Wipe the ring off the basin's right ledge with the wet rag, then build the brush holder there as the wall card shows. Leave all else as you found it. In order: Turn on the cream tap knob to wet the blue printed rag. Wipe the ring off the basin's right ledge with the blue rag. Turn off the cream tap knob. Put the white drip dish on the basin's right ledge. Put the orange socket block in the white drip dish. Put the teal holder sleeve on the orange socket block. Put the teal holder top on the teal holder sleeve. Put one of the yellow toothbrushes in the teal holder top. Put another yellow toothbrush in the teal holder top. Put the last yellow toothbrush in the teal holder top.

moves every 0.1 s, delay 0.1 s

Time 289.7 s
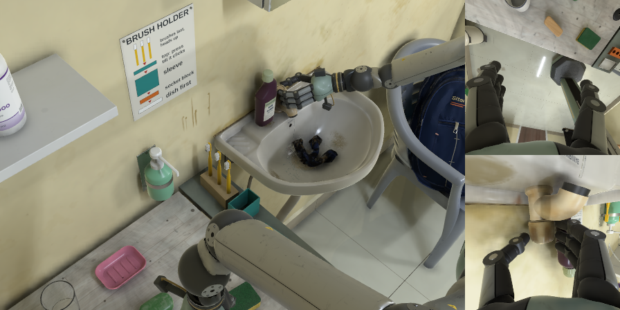C548 R539768552405531510490500401043t500469645i523529647m500529647r477529647e663697524 L488726343501600501551499586126t500576645i523426647m500426647r477426647e544628298

hold
Rt500504500i500496500m500496500r500497500
Rt500505500i500495500m500494500r500495500
Rt500505500i500495500r500495500
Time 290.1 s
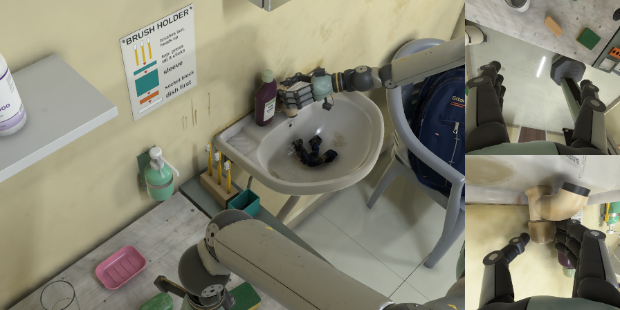C548 R539768552405531510490500401042t500469645i523529647m500529647r477529647e663697524 L488726343501600501551499586126t500576645i523426647m500426647r477426647e544628298

Rt500501500i500495500m500499500r500495500
Ri500495500m500499499r500495500
Ri500499500r500495500
Rr500495500
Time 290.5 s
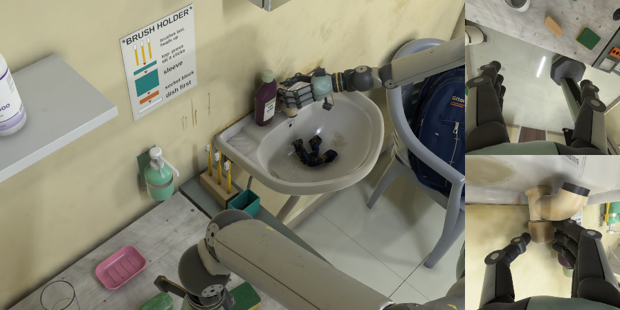C548 R539768552405531510490500401038t500471645i523524647m500527647r477523647e663697524 L488726343501600501551499586126t500576645i523426647m500426647r477426647e544628298

Rr500495500
Rr500495500
Rm500499500r500495500
Rr500495500
